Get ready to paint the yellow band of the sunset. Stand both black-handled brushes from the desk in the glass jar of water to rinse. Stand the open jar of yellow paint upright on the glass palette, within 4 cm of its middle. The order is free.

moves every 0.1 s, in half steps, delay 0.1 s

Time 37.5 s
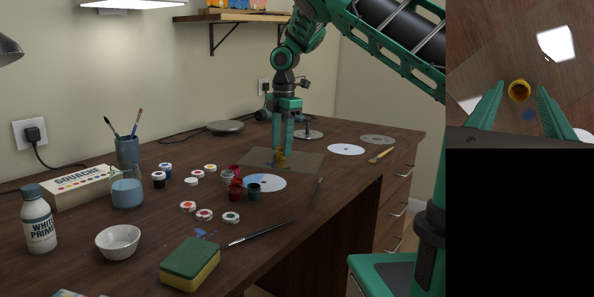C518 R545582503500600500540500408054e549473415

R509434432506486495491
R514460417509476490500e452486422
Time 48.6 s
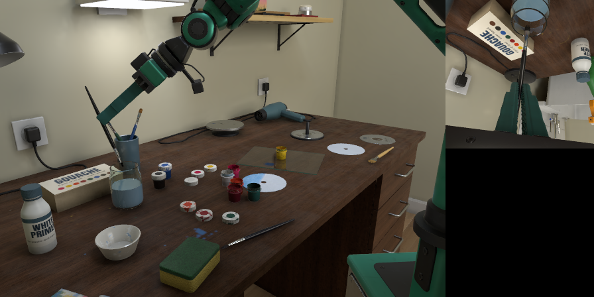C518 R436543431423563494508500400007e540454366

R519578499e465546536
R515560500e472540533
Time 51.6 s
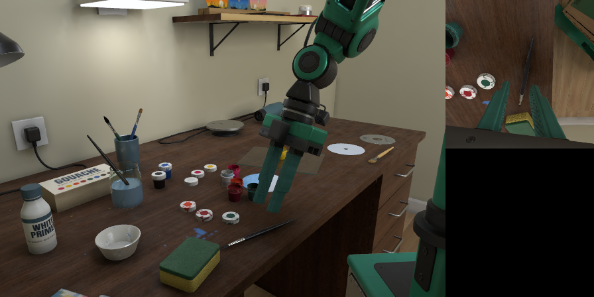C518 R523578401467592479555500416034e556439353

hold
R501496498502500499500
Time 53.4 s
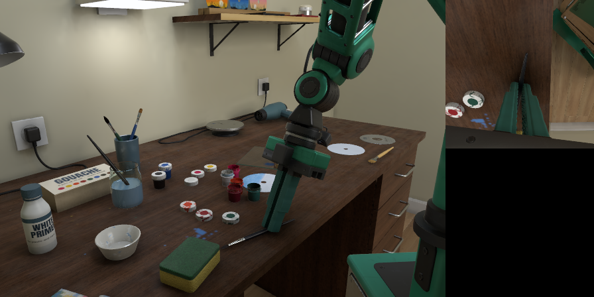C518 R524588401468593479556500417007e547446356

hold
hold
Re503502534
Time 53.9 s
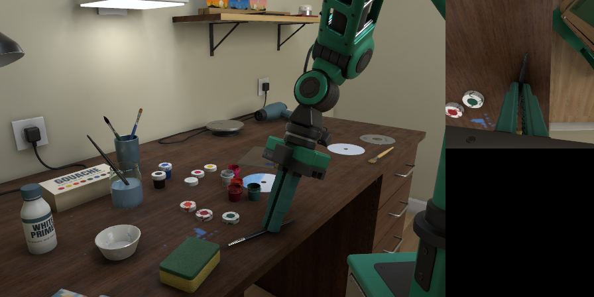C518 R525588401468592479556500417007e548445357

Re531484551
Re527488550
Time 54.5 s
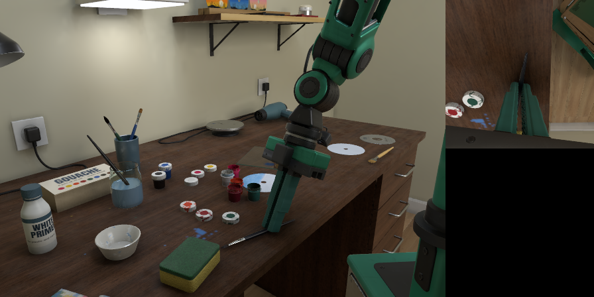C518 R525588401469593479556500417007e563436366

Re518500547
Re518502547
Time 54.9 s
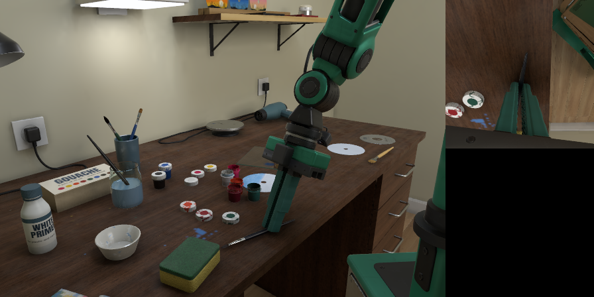C518 R525588401468593479556500417007e570433372

R501494498e515504542
R498476499501500498500e520498525
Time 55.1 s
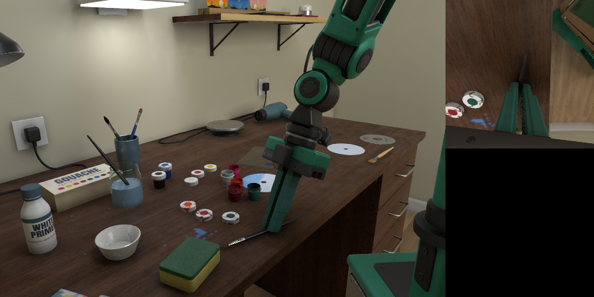C518 R525588401468593479556500417007e573433375

R495454503503500497500
R485428510510494493500
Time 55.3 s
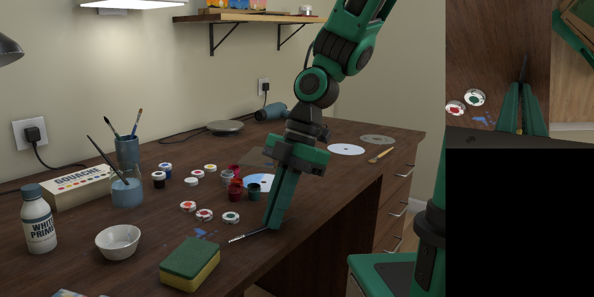C518 R524585401469593479555500417007e577431376

R475414520518488489500
R465406527525484484500
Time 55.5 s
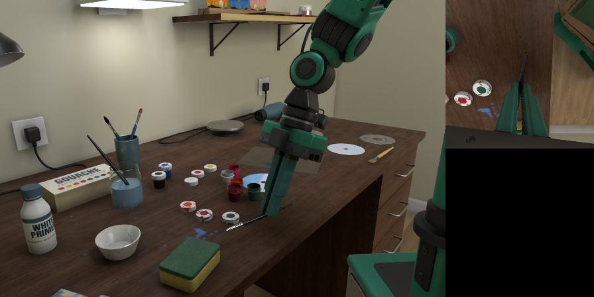C518 R522575403473595484559503419007e586427369

R457412533528484481500
R448422535531484480500
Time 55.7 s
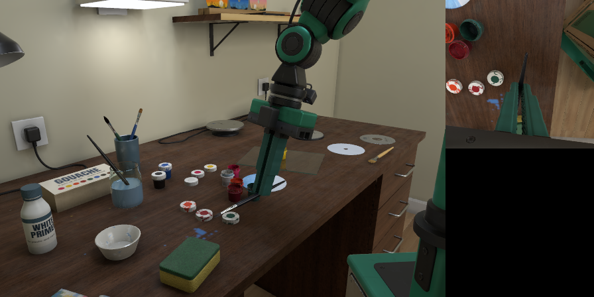C518 R519568406478597490563506422007e588425366

R443430538531484480500
R439440539531482480500
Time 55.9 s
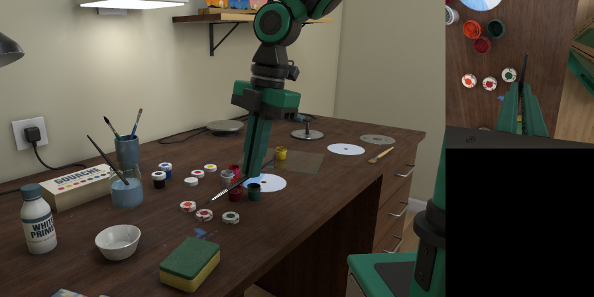C518 R512558411487599501569510428007e589425361

R435448537531482480500
R433452537531482480500
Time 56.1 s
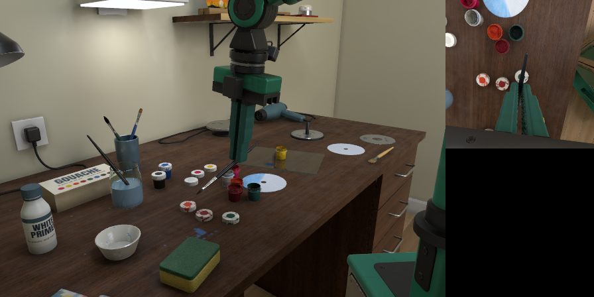C518 R507554414492599508573511432007e587425360

R431454536533482478500e411532476
R429456536533482478500e405540470
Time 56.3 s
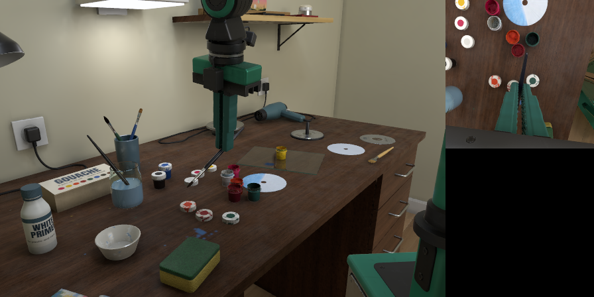C518 R500549418498598518578513438007e581427358

R428456531533482480500e404544466
R428456531533482480500
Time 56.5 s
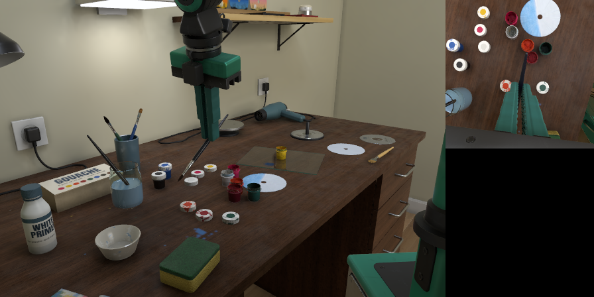C518 R491543423505595532583513447007e568432352

R430458527533482480500
R428462527533482480500
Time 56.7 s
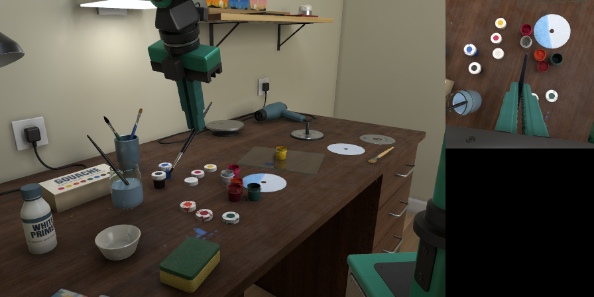C518 R486540425508592539586513452007e564434350

R426464524533482480500
R426468524533482478500
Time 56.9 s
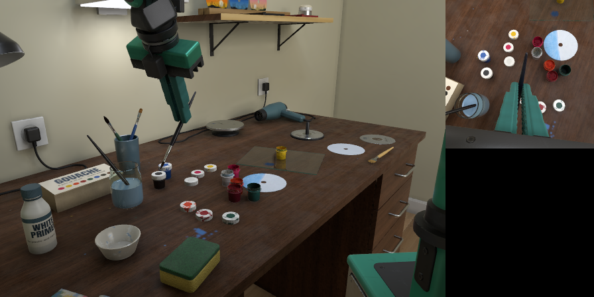C518 R477535428512585552591512460007e551443341

R427472523533482478500
R425478522535482479500
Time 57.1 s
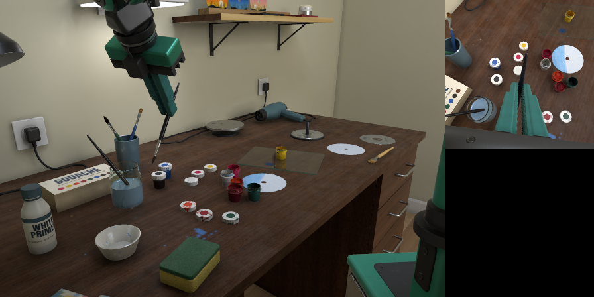C518 R471533430514580559593509465007e546447338

R427484521533482480500
R427494523530482482500
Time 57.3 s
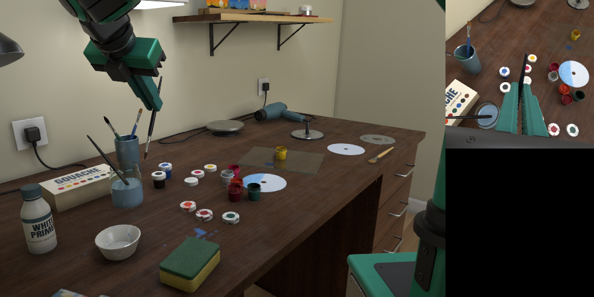C518 R463531432516571568596506472007e538456332

R428500525528484483500
R440506526520488489500
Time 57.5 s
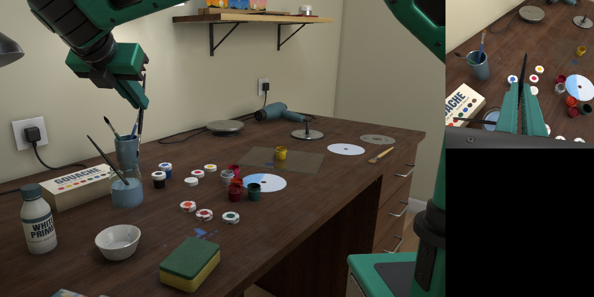C518 R454531435516561577598501479007e527471326

R457508525510494495500
R478504519
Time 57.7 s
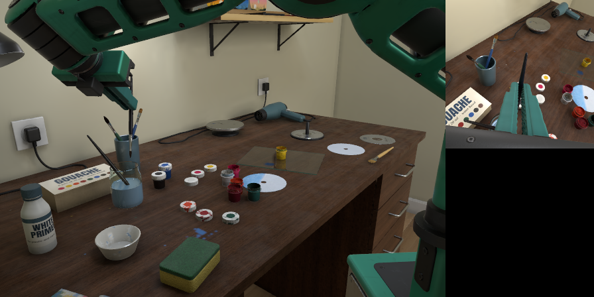C518 R450531437515558580598500481007e525475326

R492502506
hold
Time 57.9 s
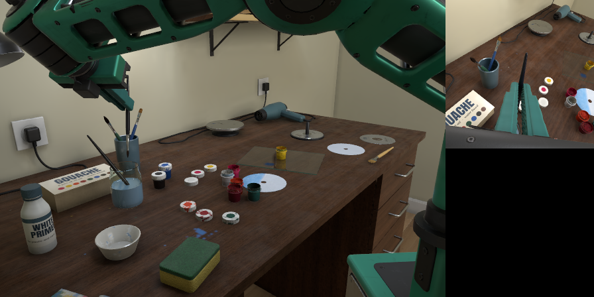C518 R448532439515557580598500482007e522478328

hold
R501520498
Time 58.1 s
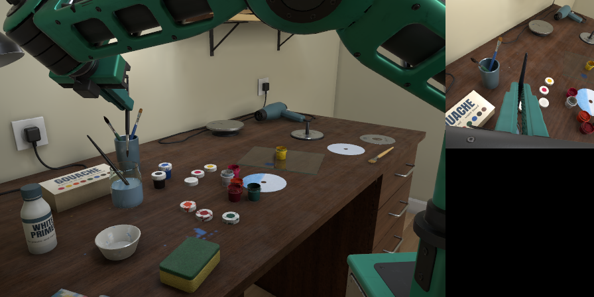C518 R448532439515558580598500482007e522478328

R501546496
R501574490
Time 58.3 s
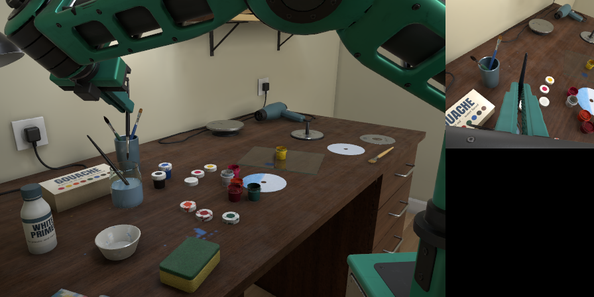C518 R448537439515558580598500482007e522479328

R499586481
R498586479
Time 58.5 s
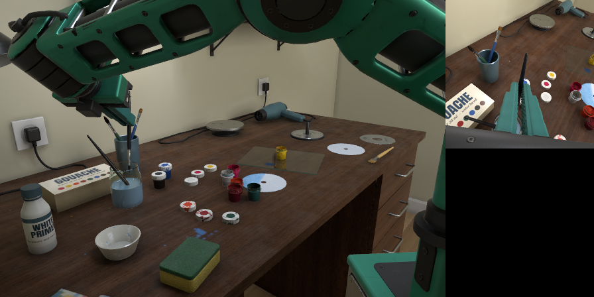C518 R448545437515557580598500482007e521482327

R499578481
R500558485
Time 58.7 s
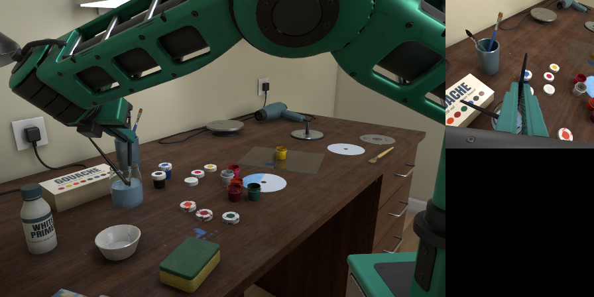C518 R448552436515557581598500482007e520483327

R499542487500500500527
R500518492
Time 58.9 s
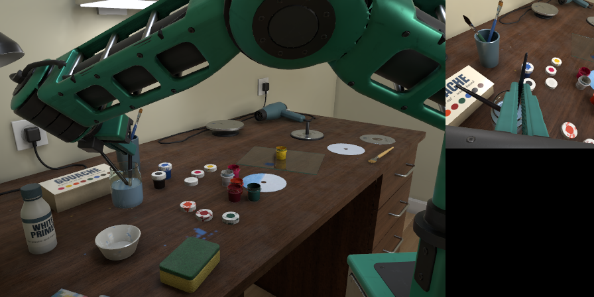C518 R448558434515557581598500482007e519486326

R499506496
hold
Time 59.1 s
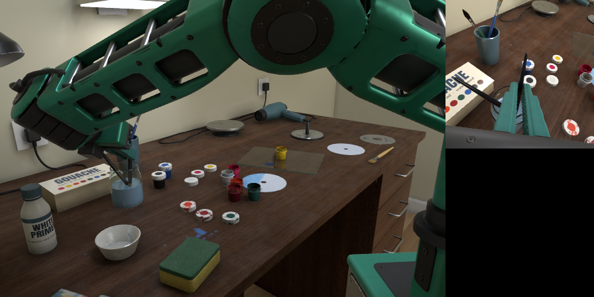C518 R448559434515557581598500482025e518487326

hold
hold
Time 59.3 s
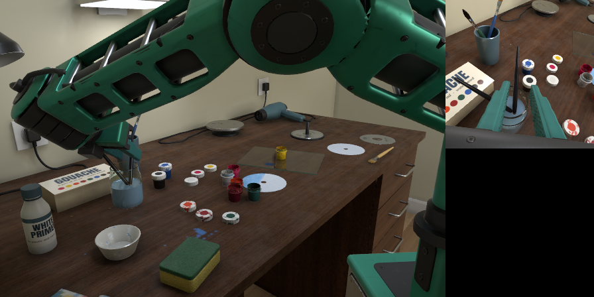C518 R448559434515557581598500482034e518487326

R499496496
R497484480
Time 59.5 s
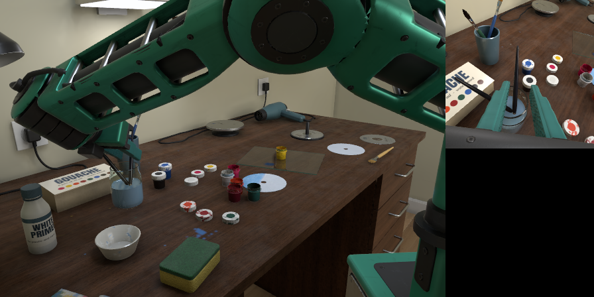C518 R448559434515557580598500482034e518486326

R494470463500500500508
R489448445
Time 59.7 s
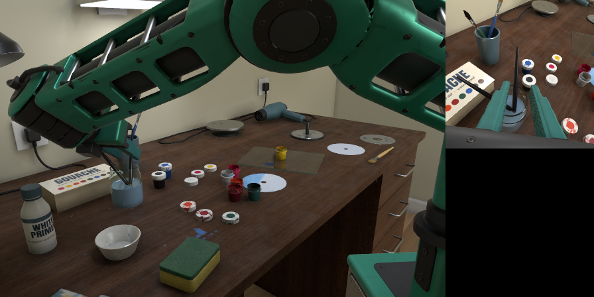C518 R447558432515557580598500482034e519486325

R490438441
R492454456e503492503
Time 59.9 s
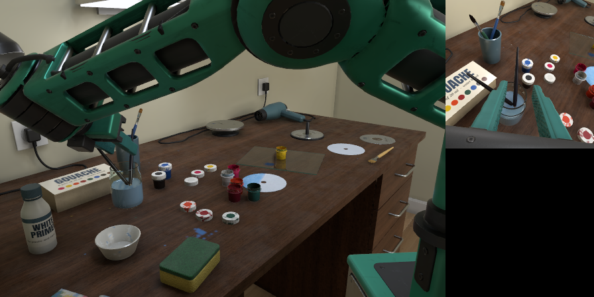C518 R446552426515558580598500482042e520485322

R497482482e495496526
R501496498500500500518e490500535
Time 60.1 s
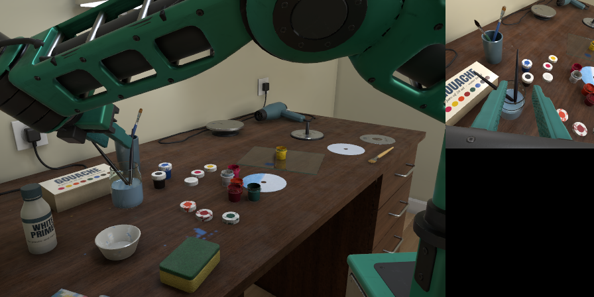C518 R446548422515558580598500482042e521484320

R499476483e494498519
R494448463e501498502
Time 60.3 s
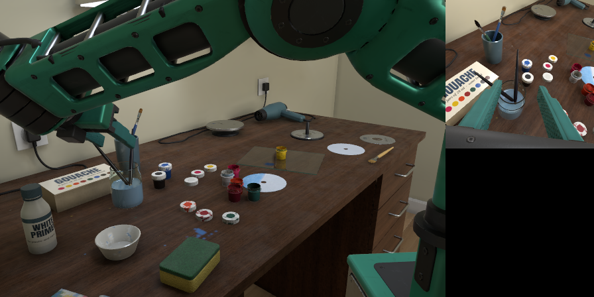C518 R446547422515558580598500482060e521483321

R492438456
R495450467
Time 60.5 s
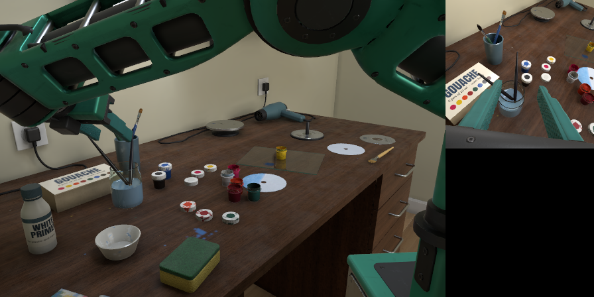C518 R445542418514558580598500482060e522483320

R499472483
hold
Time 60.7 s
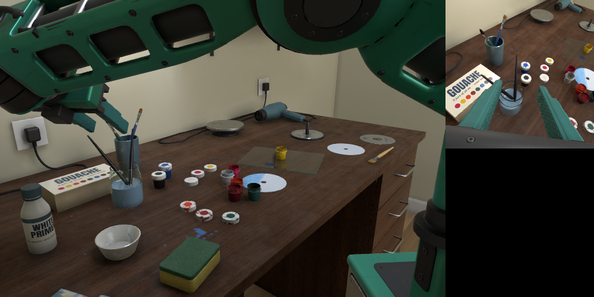C518 R444538415514558580598500482060e523482318

hold
hold
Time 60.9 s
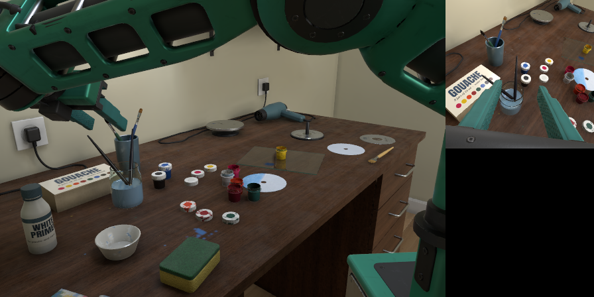C518 R444537415514558580598500482060e523482317

hold
hold
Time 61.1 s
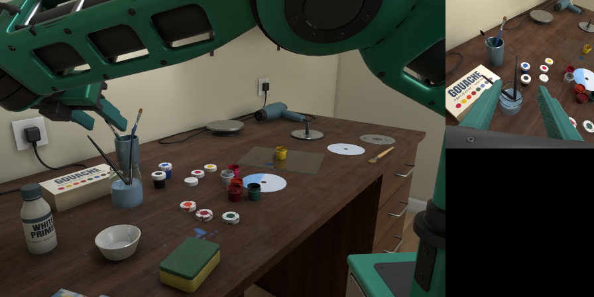C518 R444537415515558580598500482060e523482317

hold
hold
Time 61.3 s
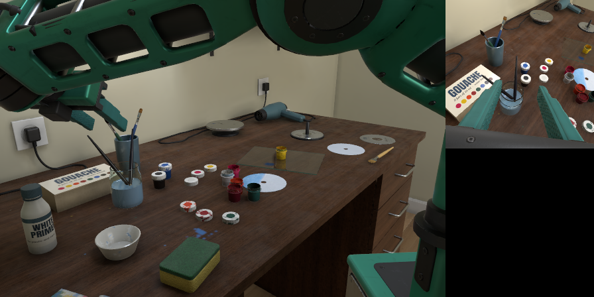C518 R444537415515558580598500482060e523482317

hold
hold
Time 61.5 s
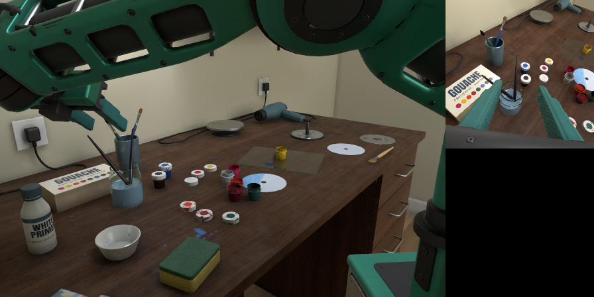C518 R444537415515558580598500482060e523482317

done
